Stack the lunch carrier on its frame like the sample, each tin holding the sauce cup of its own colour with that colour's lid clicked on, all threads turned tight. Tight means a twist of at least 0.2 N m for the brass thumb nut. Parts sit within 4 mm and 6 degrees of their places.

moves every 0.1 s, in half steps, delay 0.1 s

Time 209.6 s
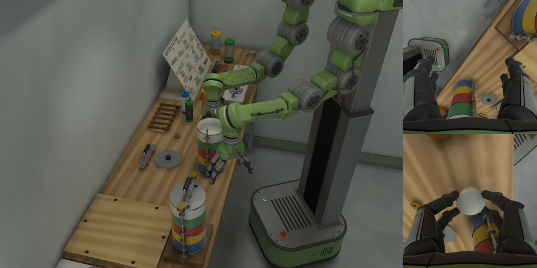C540 R508790601500600500586500449040t519473646i518529646m482531646r482472646e572730644 L520762507500600500406500466126t518574647i518426647m482426646r482574647e587706545

R500420500
R503394501
R503376501
R501372502
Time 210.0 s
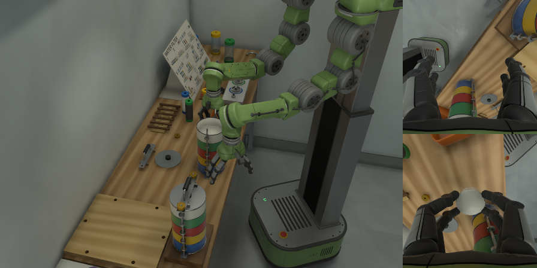C540 R508771601500600500586500449040t519473646i518529646m482531646r482472646e571724643 L520762507500600500406500466126t518574647i518426647m482426646r482574647e587706545

R500374496
R501374487
R500380470
R498390447
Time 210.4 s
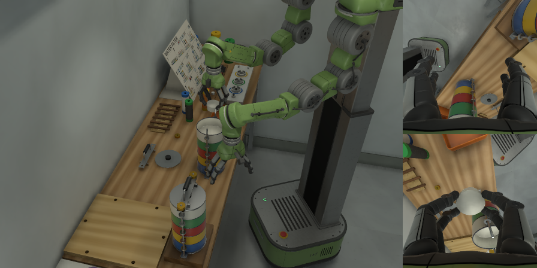C540 R508744599500600500586500449040t519473646i518529646m482531646r482472646e567706639 L520762507500600500406500466126t518574647i518426647m482426646r482574647e587706545

R497408425
R497428404500498500500
R496454391
R496480385
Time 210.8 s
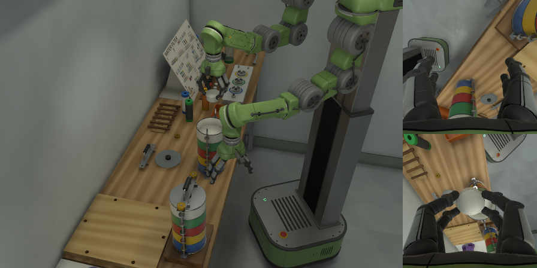C540 R506726581500600501587500450040t519473646i518529646m482531646r482472646e559690626 L520762507500600500406500466126t518574647i518426647m482426646r482574647e587706545

R497518408
R500564452
R502586488
R502578506
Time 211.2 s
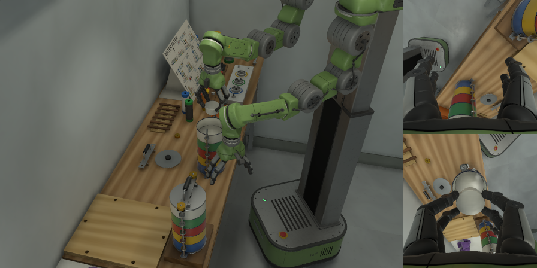C540 R505733564500600501587500450040t519473646i518529646m482531646r482472646e556698617 L520762506500600500406500466126t518574647i518426647m482426646r482574647e587706545

R503550507
R502522506
hold
hold
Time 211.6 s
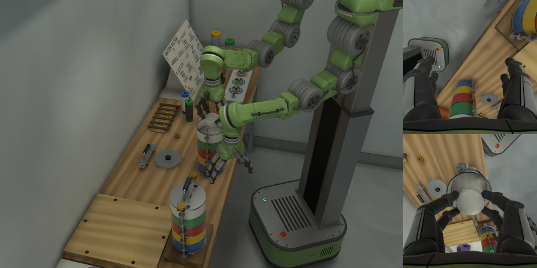C540 R505742564500600500587500450040t519473646i518529646m482531646r482472646e556703618 L520762507500600500406500466126t518574647i518426647m482426646r482574647e587706545

hold
Rt500507498i499491498m499491498r499509498
hold
R502506504t500506499i499493499m499493499r499508499
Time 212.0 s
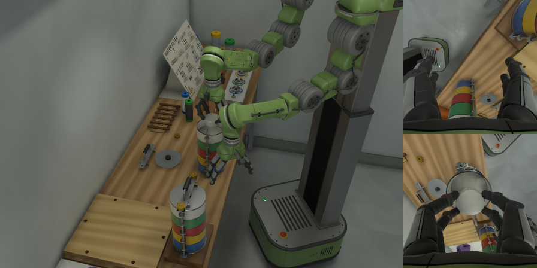C540 R505742564500600500587500450040t519473646i518529646m482531646r482472646e556703618 L520762506500600500406500466126t518574647i518426647m482426646r482574647e587706545

R497526503t500505499i499494499m499494499r499507499
R495540504i499494499m499495499r499506499
R497546503498500501500t500504499i499495499m499495499r499506499
R499540503i499495499m499495499r499505499
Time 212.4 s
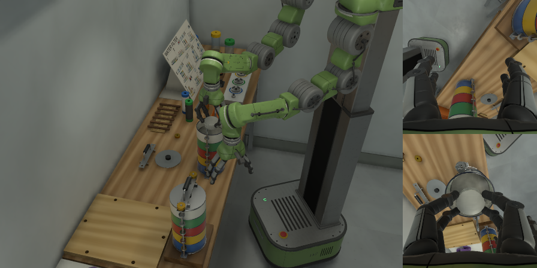C540 R504749564500600500587500450040t519473646i518530646m482531646r482472646e556708618 L520762506500600500406500466126t518574647i518426647m482426646r482574647e587706545

R502530504i499495499m499495499r499505499
R502518504t499504499i499495499m499495499r499505499
Ri499495499m499496499r499505499
R503500503i499495499m499496499r499504499
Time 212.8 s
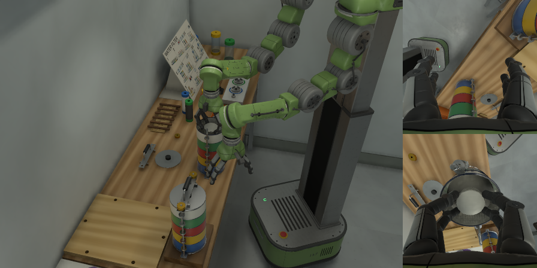C540 R504755564500600500587500450041t519473646i518530646m482532646r482472646e557711619 L520762506500600500406500466126t518574647i518426647m482426646r482574647e587706545

Ri499495499m499495499r499504499
Rt500503499i499495499m499495499r499504499
R502498504i499495499m499495499r499504499
Ri499496499m499495499r499504499
R500498506i499496499m499496499r499504499
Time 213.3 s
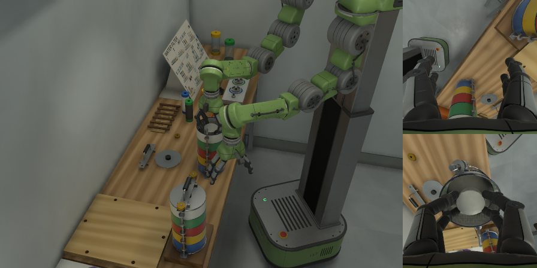C540 R504755564500600500587500450041t519473646i518530646m482532646r482471646e557711619 L520762506500600500406500466126t518574647i518426647m482426646r482574647e587706545

Ri499496499m499496499r499504499
Ri499496500m499496500r499504500
Ri499495500m499496500r499504500
Ri499495499m499495499r499504499
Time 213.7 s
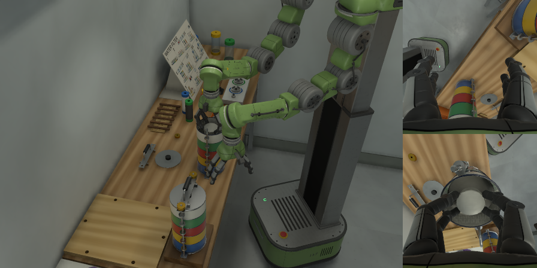C540 R504755565500600500587500450041t519473646i518530647m482532646r482472646e557711619 L520762506500600500406500466126t518574647i518426647m482426646r482574647e587706545

Ri499496499m499496499r499504499
Rt500501500i500498500m500498500r500501500
R502496504t500499500i500501500m500501500r500499500
Ri500501500m500501500
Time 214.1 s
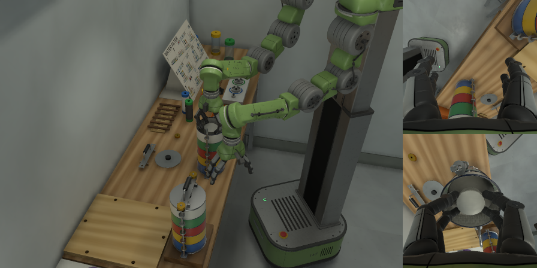C540 R504755565500600500587500450042t519472647i518531647m482533647r482471646e557711619 L520762506500600500406500466126t518574647i518426647m482426646r482574647e587706545

R502496504t500498500i500502500m500502500r500498500
R503496503t500498500i500503500m500503500r500498500
Rt500496500i500504500m500504500r500496500
Rt500495500i500503500m500503500
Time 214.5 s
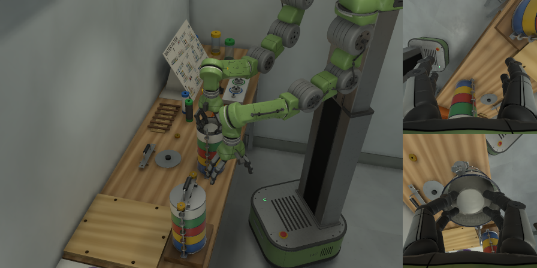C540 R504754565500600500587500450048t519470646i518534647m482535646r482468646e557711619 L520762506500600500406500466126t518574647i518426647m482426646r482574647e587706545

Ri500501500m500501500r500497500
Rm500498500
Rt499499500
Rt499502500i500498500r500501500
R501498502t500505500i500495500m500495500r500505500
Rt500505500
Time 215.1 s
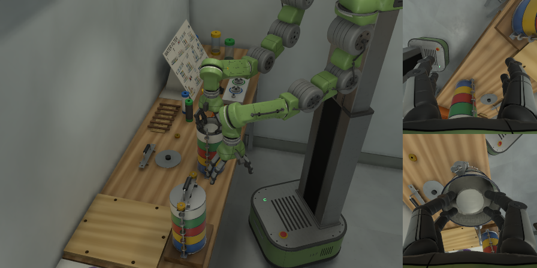C540 R504754565500600500587500450051t518467646i518534647m482535646r482466646e557710619 L520762506500600500406500466126t518574647i518426647m482426646r482574647e587706545

R503500501i500495500m500495500r500504500
Rt500503499i500496499r500503499
Rt500504499i500494499m500495499r500505499
hold
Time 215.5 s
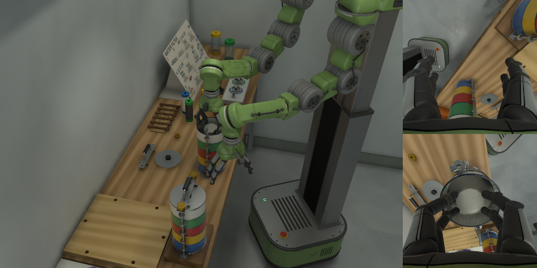C540 R504754564500600500587500450040t518472646i518528646m482529646r482472646e557710619 L520762506500600500406500466126t518574647i518426647m482426646r482574647e587706545

R503498501499500498500m500496499r500504500
Rt500503500
Rt500502500i500498500m500499500r500502500
R501500502t500501500i500499500r500501500
Rm500501500
R503500501t500499500i500499500r500499500
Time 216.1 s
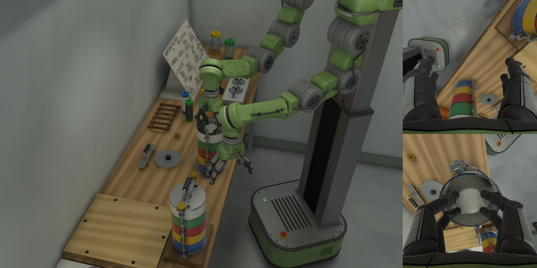C540 R505754564500600499587499450039t519473646i518528646m482528646r482473646e556710619 L520762506500600500406500466126t518574647i518426647m482426646r482574647e587706545

Ri500499500m500501500
Ri500501500
hold
R502498504i500501500
Ri500499500
Rt500499500i500501500m500501500r500499500
Rt500498500i500502500m500502500r500498500
Rt500497500i500503500m500503500r500497500
Rt500495500i500504500m500505500r500495500
Ri500504500m500503500
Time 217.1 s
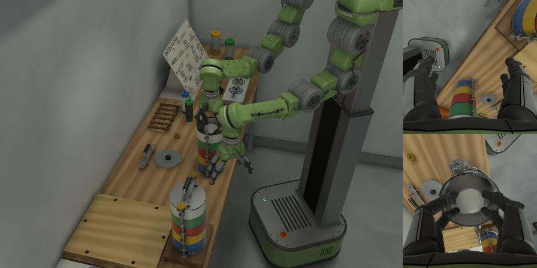C540 R505754564501600499587499450046t519469646i518531646m482531646r482469646e556710619 L520762506500600500406500466126t518574647i518426647m482426646r482574647e587706545

Rm500503500r500497500
Ri500502500
Rt500499500
R501496502r500499500
hold
R502496504
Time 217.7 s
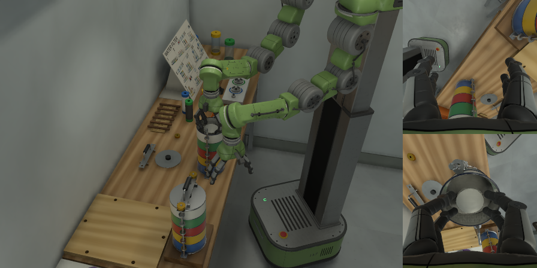C540 R504754564501600499587499450052t519466646i518534646m482534646r482466646e556710619 L520762506500600500406500466126t518574647i518426647m482426646r482574647e587706545

Rm500500501
hold
hold
R503468501t500504500i500496500m500496500r500504500 L531498496
R503436501501500502500m500495500 L559498491
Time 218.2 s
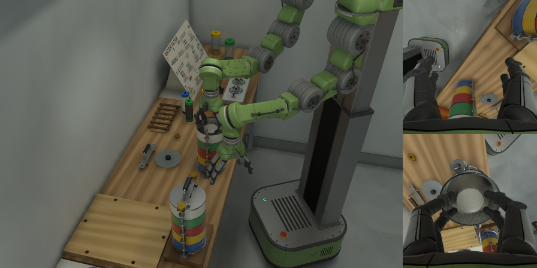C540 R505753564501600500587499450052t519466646i518534646m482534647r482466646e556709618 L521762506500600500406500466126t518574647i518426647m482426646r482574647e589706546

R503418503t500504501i500496501r500504501 L567498490
R506422504t500503500i500495500m500494499r500505500 L557498492
R503458503502500499500t500501500i500498500m500499500r500501500 L533498495
R499496503 L511498500
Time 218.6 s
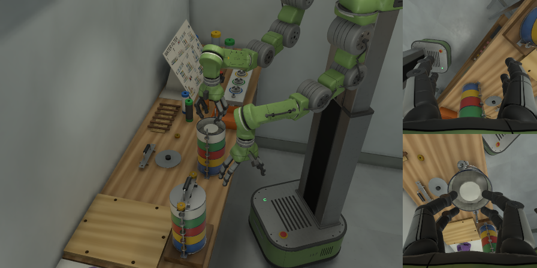C540 R505737564499600500587500450042t519471647i518529647m482528646r482471646e555700617 L533762504500600500406500466126t518574647i518426647m482426646r482574647e597707548

R496510502r500499500
hold
Re507482506
Re507480506
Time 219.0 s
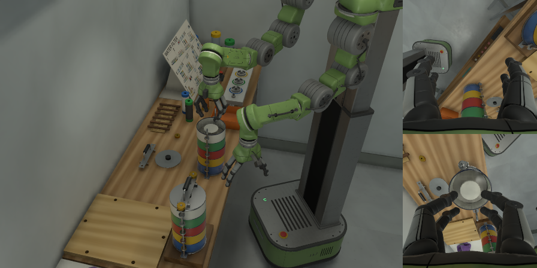C540 R504739564500600501587500450042t519471646i518528647m482529647r482471646e555700617 L533762503500600500406500466126t518574647i518426647m482426646r482574647e597707548

R506496504
L503498503
hold
hold
